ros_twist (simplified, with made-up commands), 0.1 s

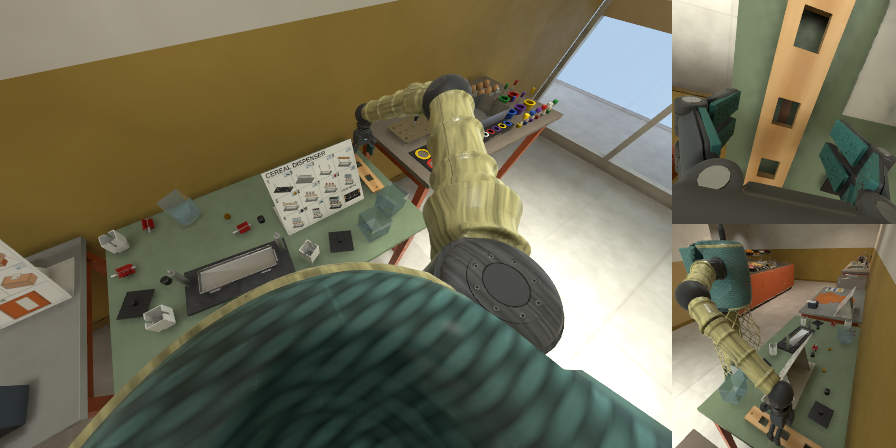R 820 -682 831, -1 0 -100, 11 99 0, 100. Base. Head -34 57. Camera 108 -38 1636, 45 -31 -84, -56 -83 0

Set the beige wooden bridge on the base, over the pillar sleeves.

twist: {linear: {x: 0.000, y: -0.012, z: -0.008}, angular: {x: 0.02, y: 0.00, z: 0.00}}
gripper: {position: 0.100}
cmd_vel: {linear: {x: 0.000, y: 0.000}, angular: {z: 0.00}}
head: {pan: 0.00, tilt: 0.00}
